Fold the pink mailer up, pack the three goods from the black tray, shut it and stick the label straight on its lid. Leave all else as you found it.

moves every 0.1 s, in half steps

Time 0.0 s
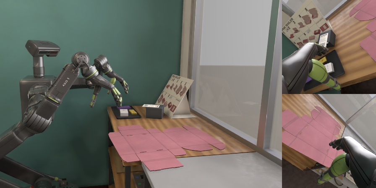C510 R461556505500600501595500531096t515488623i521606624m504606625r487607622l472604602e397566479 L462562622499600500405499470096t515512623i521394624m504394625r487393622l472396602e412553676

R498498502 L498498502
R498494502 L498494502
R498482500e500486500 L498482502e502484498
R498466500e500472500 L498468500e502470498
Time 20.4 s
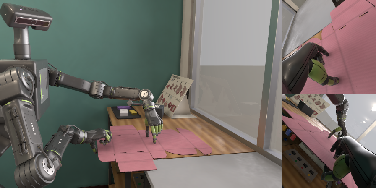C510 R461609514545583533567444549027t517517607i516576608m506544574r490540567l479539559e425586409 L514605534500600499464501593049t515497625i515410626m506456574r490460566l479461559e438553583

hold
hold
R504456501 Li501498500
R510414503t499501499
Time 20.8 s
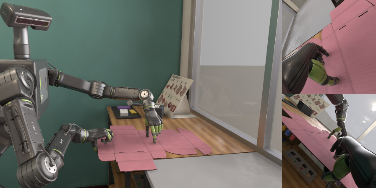C510 R462606514545583533567444549028t517517607i516576608m506544574r490540567l479539559e427586409 L514605534500600499464501593049t515497624i514410625m506456574r490460566l479461559e438554583

R519400504500500500500t499501499e551476518
R527402505e557470523
R535404507e560466526
R544408510e560462528
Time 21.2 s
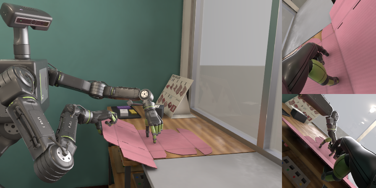C510 R468585515545583533567444549027t516517606i516576608m506544574r490540567l479539559e439580414 L514605534500600499464501593049t515497624i515410626m506456574r490460566l479461559e438554583

R552414511e558456527 Li501497500
R560420512e553452523
R566426513e547452522
R558438513e539458517
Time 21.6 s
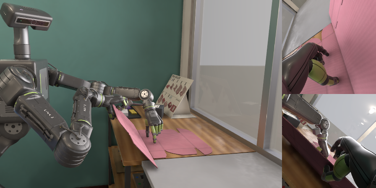C510 R481568518545583533567444549027t516517606i516576608m506544574r490540567l479539559e450570419 L514605534500600499464501593049t515497624i515410626m506456574r490460566l479461559e438553583

R512482502e510488503 Li501497499
R462530491e478524489
R440556486e461540483
R442564485e455540482
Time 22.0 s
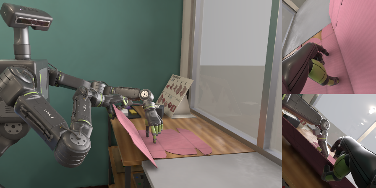C510 R477571517545583533567444549027t516518606i516576608m506544574r490540567l479539559e448572417 L514605534500600500464500593050t515497624i515409625m506456574r490460566l479461559e438553583

R448568489e453540480
R453570492e451538480
R459574493e451534478 Li500498501
R467578494e451528478
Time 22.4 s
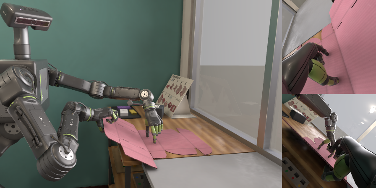C510 R467585515545583533567444549027t516518606i516576608m506544574r490540567l479539559e437581413 L514605534500600500464500593050t515497624i515409625m506456574r490460566l479461559e438553583

R473580495e453524480
R477576495t500499500e457520483
R486546498e475512491 Lt500500499
hold
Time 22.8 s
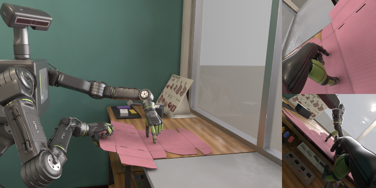C510 R462601514545583533567444549027t516518606i516576608m506544574r490540567l479539559e429585410 L514605534500600499464501593049t515497624i515409626m506456574r490460566l479461559e438554583

R498500500
hold
L496504499t500500501
R499502504501502496500 L488470498503502504500
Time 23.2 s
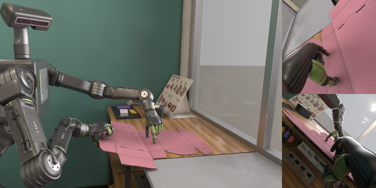C510 R462602514545583533567444549027t516517606i516576608m506544574r490540567l479539559e428585409 L513605534500600499464501593050t515497624i515408626m506456574r490460566l479461559e438554583

R495504509505504493500 L473436491499504510500
R491506509507504491500 L446440485496508519500i500501499
R491506509505504491500 L421474480493512527500i500502500e493496521
R491506509505506491500 L412500477490514532500e490508515
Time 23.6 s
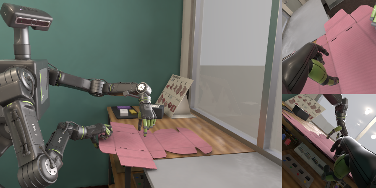C510 R461603516552578535565438544027t516517606i516576608m506544574r490540567l479539559e425589411 L500596530485599497471499596049t515497625i515409625m506456574r490460566l479461559e437551588

R493506509507506491500 L418510478490514532500
R493506509507504491500 L441528483493510523500
R493508509505504491500 L467542492496506513500
R493506509505504491500 L484548498499502506500
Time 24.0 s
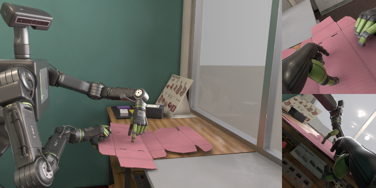C510 R460605518558573536562432539027t516517606i516576608m506544574r490540567l479539559e421592414 L489603528470595494478499597049t515497625i515409626m506456574r490460566l479461559e434556589

R493506509505504493500 L494544499
L498526500
R496498503502502498500t501501500 L496520501
hold
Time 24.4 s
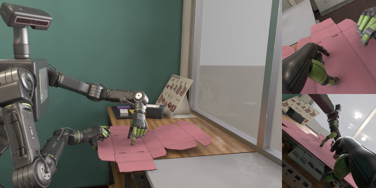C510 R460606519561570536560429536028t515517607i516576608m506544574r490540567l479539559e419593415 L489605527471595493478500597049t516498624i516411626m506456574r490460566l479461559e434558588

L496520503i498498500
R500494500 Lt499499500
R502480500502500498500t501501499 Li498497499
R506464501505500493500
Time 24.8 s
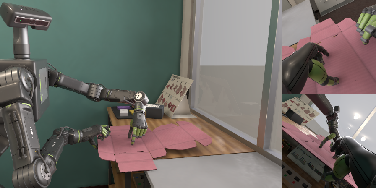C510 R460604519562570537560428536028t516517607i516576608m506544574r490540567l479539559e419593415 L489605527471595493478500597049t516498624i516411626m506456574r490460566l479461559e434558588

R510456503505500493500 Li498497499
R517456504e525494507 Li497497500
R523460507t500502498 Lt498498500i497496500
R529464506
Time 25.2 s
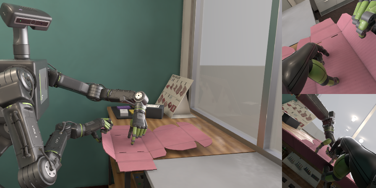C510 R463596520564567538557426534029t517516607i516576608m506544574r490540567l479539559e423592416 L489605527471595493478500598049t515498624i516411625m506456574r490460566l479461559e434558588

R533468508t500503498
R539474509 Li497496499
R543482508t499503498
R543488508
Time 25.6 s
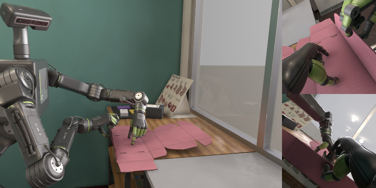C510 R471590522563567539557426534027t517518606i516576608m506544574r490540567l479539559e428591418 L488605527471595493478500598049t515497624i514410625m506456574r490460566l479461559e434558588

R545498508t498502499e525486507
R547506508t498501499e525486505
R545512508 Li499496500
R541516507t498500500
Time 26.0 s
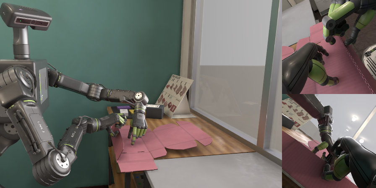C510 R480591524564567539557426534025t516520606i516576608m506544574r490540567l479539559e432588420 L488605527471595493478500598049t515497624i514409625m506456574r490460566l479461559e434558588

R529512502t498499500
R508506499
R475490491t499498500
R442476485
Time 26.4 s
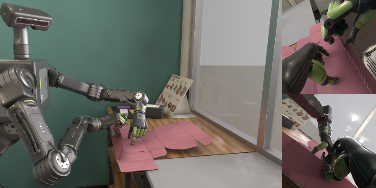C510 R478590523564567539558426534026t515519606i516576608m506544574r490540567l479539559e432588420 L489605527471595493478500597049t515497624i515409626m506456574r490460566l479461559e434558588

R425462482e483508494
R427456481e486508500
R456472490t500499500e490506501
R484492498t501499500e496504503 Li499496499
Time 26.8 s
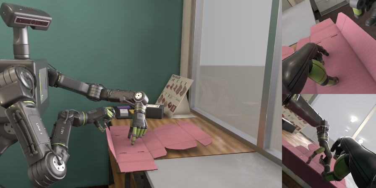C510 R466583520564567538557426534027t515518606i516576608m506544574r490540567l479539559e429590419 L489605528471595493478500597049t515497624i515409626m506456574r490460566l479461559e434558588

hold
R502500500t501500500
hold
R526500484493490505500
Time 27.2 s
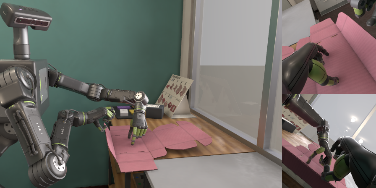C510 R466583520563568539558426536027t516518606i516576608m506544574r490540567l479539559e429590420 L489605527471595493478500597049t515497624i515409625m506456574r490460566l479461559e434558588

R567498461480474515500
R591496444475466521500 Lt499500501i499497500
R591494442475466523500
R586494446477468523500
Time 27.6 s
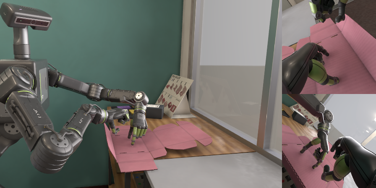C510 R484583508542583537556444561027t516518606i516576608m506544574r490540567l479539559e440567401 L489605527470595493478500597049t516497625i515410625m506456574r490460566l479461559e434558588

R573492456483472520500
R562492464486478516500 Lt499501500i499499500
R556494466486480514500 Lt500496500i500506500m500500499r500500498
R556498468486480514500e524412495 Lt500490500i500512500m500500497r500500497l501500498
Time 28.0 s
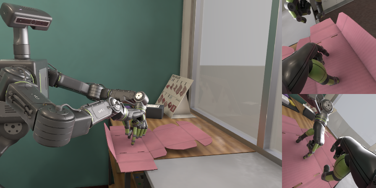C510 R496582500525591534550458576027t516518606i516576608m506544574r490540567l479539559e445546394 L489605527471595493478500597049t516498625i516411625m506456573r490460566l479461559e434558588

R557506472487482512500e525424507 Lt500486500i501515500
R557512474489484508500e522454515 Lt500486500i500513500m500500497r500500497l501500497
R556514479489486508500e519492520 Lt499489500i500511500m500500497r500500497
R568524479489484508500e522522531 Lt499492500i500507500m500500497r500500497l501500497
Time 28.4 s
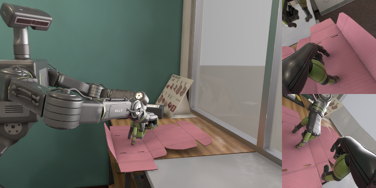C510 R509585494515595528543468584027t516518606i516576608m506544574r490540567l479539559e450536397 L489605527471595493478500597045t517495625i516413625m506456569r490460562l479461556e434558588

R584542479489480506500e528540547 Lt498496500i499504500m500500497r500500497
R590550480490480503500 Lt498498500i499502500m500500497l500499498
R588548480490480503500 Lt498499500i499501501r500499499
R573540484492484501500 Lt498500500i499500501m500500501r499498500l499499500
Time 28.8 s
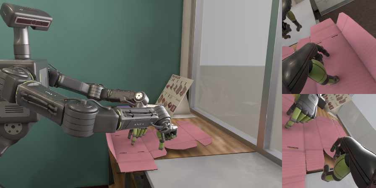C510 R528596489507597524530475592027t516518606i516576608m506544574r490540567l479539559e458545410 L489605527470595493478500597045t517494625i516413626m506456566r491460560l479460554e434558588

R537522491496492499500 Lt498501500i499499500r499499501l500500502
R510506497498498498500 Lt498502500m500500503r500500502
Lm500500503r500500503l501500503
Li499499500m500500503
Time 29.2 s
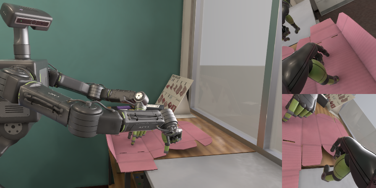C510 R531598488507597523528476593027t516518606i516576608m506544574r490540567l479539559e460547416 L489605527470595493478500597045t516494625i516412625m506456570r490459562l479460556e434558588

R500504500 Li499498500r500500502l500500502
R500526502 Lm500500502
R499544506 Lt498503500
R498546512 Lr500500501
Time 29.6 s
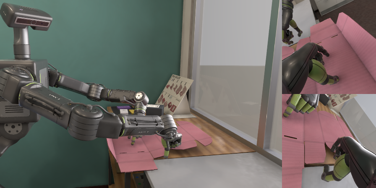C510 R531604488507597523528476593027t516518606i516576608m506544574r490540567l479539559e460550417 L489605527470595493478500597045t516494625i516412625m506456572r490459564l478460558e434558588

R499534520500498500500
R494518533 Lm500500501l501500501
R491498538
R486480534e506482503
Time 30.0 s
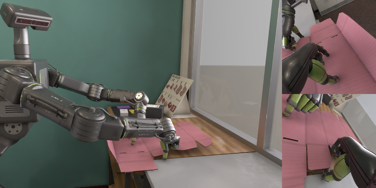C510 R530607495506597523527476593026t516517606i517574607m506544574r490540567l479539559e461553422 L489605527470595493478500597045t516494625i516413625m506456573r490459565l479460558e434558588

R487462526
R489450522
R489450524
R490454534
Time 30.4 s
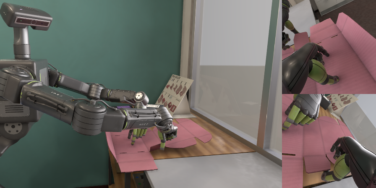C510 R528598500507597523527476593028t516517607i516576608m506544574r490540567l479539559e462547420 L489605527470595493478500597045t516494625i515413625m506456573r490459565l479460558e434558588

R491464541
R489478552
R487492556
R487508554
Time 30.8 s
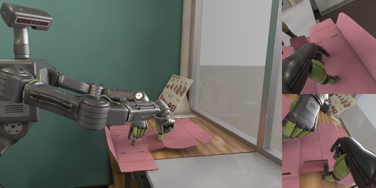C510 R526594509506597523527476593028t516517606i516576608m506544574r490540567l479539559e464545425 L489605527470595493478500597045t516494625i516413625m506456573r490459565l479460558e434558588

R486520550e506504529
R488530546e506508533
R491534541
R492538531
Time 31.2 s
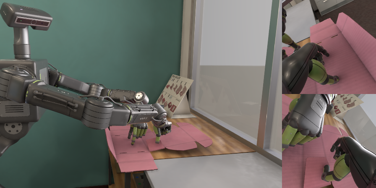C510 R524601520506597523527476593027t516518606i516576608m506544574r490540567l479539559e466547432 L489605527470595493478500597045t517494625i516412625m506456573r490459565l479460558e434558588

R493534523
R496518513
R500498500
R502472484
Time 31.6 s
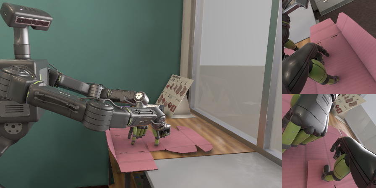C510 R523604522506597523527476593027t516518606i516576608m506544574r490540567l479539559e466549435 L489605527470595493478500597045t517494625i515412625m506456573r490459565l479460558e434558588

R506452471
R509454461
R506466457498498500500
R502482455490492501500e499478480
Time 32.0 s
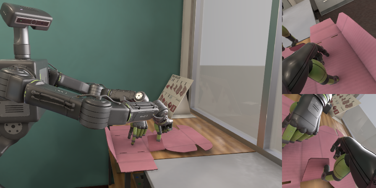C510 R525595513506597522526477594027t516518606i516576608m506544574r490540567l479539559e465545428 L489605527470595493478500597045t516494625i515412625m506456573r490459565l479460558e434558588

R500494458484486502500
R495504464480482505500
R492508471476480505500
R491510475476478503500
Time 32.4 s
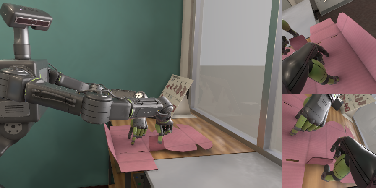C510 R523596505501600507513493599027t516518606i516576608m506544574r490540567l479539559e466542428 L489605527470595493478500597045t517494625i516412625m506456573r490459565l479460558e434558588

R493508479480480503500
R496502488488490502500
hold
hold
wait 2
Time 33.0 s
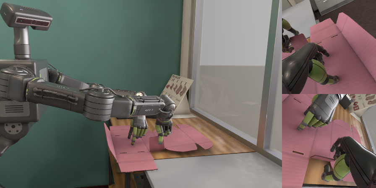C510 R522597502500600500506500600027t516518606i516576608m506544574r490540567l479539559e467540431 L489605527470595493478500597045t516494625i515412625m506456573r490459565l479460558e434558588

hold
R498500502
hold
R498500502
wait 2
Rt501505500i501495500
hold
Ri500495500
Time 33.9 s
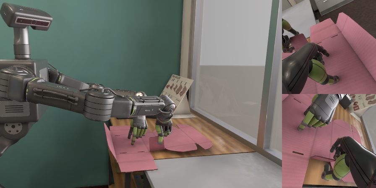C510 R522598502500600500506500600022t517521606i517572608m506544574r490540567l479539559e467540431 L489605527470595493478500597045t517494625i515412625m506456573r490459565l479460558e434558588

Rt500502500i500495500
Ri501495500
Rt500501500i501495500
Rt499496500i500495500
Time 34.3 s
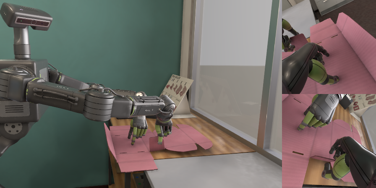C510 R522598502500600500506500600017t517523606i518567608m506544574r490540567l479539559e467540431 L489605527470595493478500597045t517494625i515412625m506456573r490459565l479460558e434558588

Ri500495500
Ri500495500
Ri501495500
Ri500495500
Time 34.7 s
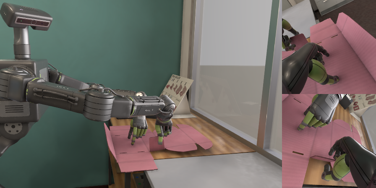C510 R522597502500600500506500600018t516519606i518561608m506544574r490540567l479539559e467540431 L489605527470595493478500597045t517494625i515412625m506456573r490459565l479460558e434558588

Ri500495500
Ri500495500
Ri500495500
Ri500495500
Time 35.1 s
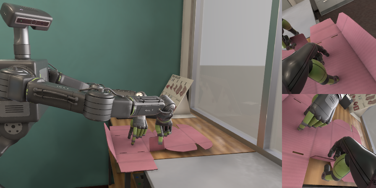C510 R522597502500600500506500600015t516519606i519555608m506544574r490540567l479539559e467540431 L489605527470595493478500597045t517494625i515412625m506456573r490459565l479460558e434558588

Rt500502500i500499499r500500499
Rt501509498i501494496m500500499r500500498l500500499
Rt501505500i500498500m500500501r500500499l500500501
Rt501505500i500498501m500500501l500500501
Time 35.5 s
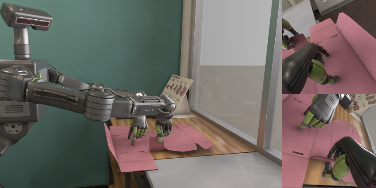C510 R522597502500600500506500600006t517525606i519551606m506544573r490540565l479539559e467540431 L489605527470595493478500597045t517494625i515412625m506456573r490459565l479460558e434558588

Rt501504501r500500501
hold
Rt500505500
Rt500505500
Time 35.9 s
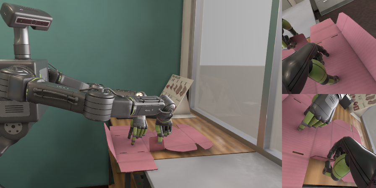C510 R522597502500600500506500600002t517530607i519551608m506544574r490540566l478539560e467540431 L489605527470595493478500597045t517494625i515412625m506456573r490459565l479460558e434558588

Rt500505500
Rt500502499i500498499
Rt501509495i502491494m500500498r500500498l501501498
Rt502517490i504484488m500500497r500500497l501500497
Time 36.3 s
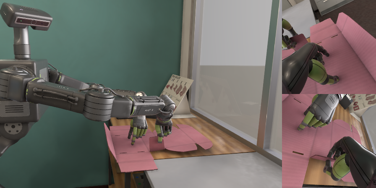C510 R522597502500600500506500600000t517533606i519550608m506544574r490540566l479539560e467540431 L489605527470595493478500597045t517494625i516412625m506456573r490459565l479460558e434558588

Rt503521487i505482485m500500497
Rm500500497r500500497l501500497
Rt503522486i505480484m500500497r500500497
Rm500500497l501500498
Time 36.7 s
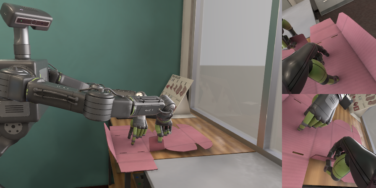C510 R522597503500600500506500600000t517535606i519550607m506545572r490540562l479539556e467540431 L489605527470595493478500597045t516494625i515412625m506456573r490459565l479460558e434558588

R494496497m500500497r500500497l500500498
R475488493
R456482490i505480483m500500497r500501497l500500498
R446486485
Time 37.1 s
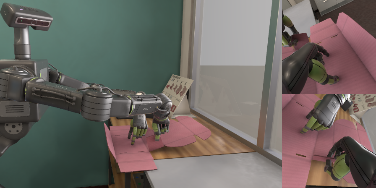C510 R518595502501600501506499600000t517535607i519550608m506545569r490540559l479539554e466539426 L489605527470595493478500598045t517494625i516412625m506456573r490459565l479460558e434558588

R444492485m500500497r500501498l500501498e486484451
R442502485
R448510489m500500497r499501499
R467510492
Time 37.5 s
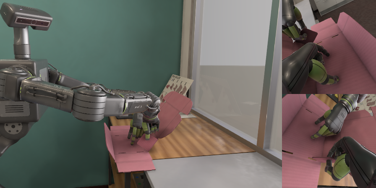C510 R508594500501600501506499600000t515535607i520549607m507546566r490541557l479540552e463537417 L489605527470595494478500598045t517494625i517412625m506456573r490459565l479460558e434558588

R492506497t506521485m500500498r499501499l500501499
R514500502
R531498506
R539500509m500499499r500502499l500501500
